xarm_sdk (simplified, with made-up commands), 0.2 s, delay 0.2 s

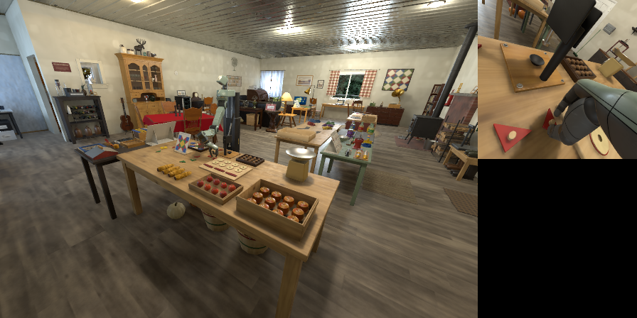R 605 327 36, 0 -1 -100, -58 82 -1, 10, tips 20 35 149, 21 77 151, 8 52 89, -13 49 79. Base. Camera 1933 1595 756, -76 -53 -38, -59 81 3
arm.set_servo_cartesian([605.0, 327.0, 35.7, -179.4, -0.3, -144.8])
arm.set_gripper_position(74)
arm.move_thumb(19.8, 35.4, 148.9)
arm.move_index(20.9, 76.9, 150.7)
arm.move_middle(8.0, 52.1, 89.3)
arm.move_ring(-13.2, 48.7, 79.2)
base.move(0.0, 0.0, 0.0)

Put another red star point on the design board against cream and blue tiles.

arm.set_servo_cartesian([605.1, 327.1, 28.5, -179.3, -0.1, -144.8])
arm.set_gripper_position(77)
arm.move_thumb(19.6, 34.7, 148.9)
arm.move_index(20.8, 76.8, 150.7)
arm.move_middle(8.0, 52.0, 89.6)
arm.move_ring(-13.2, 48.9, 78.9)
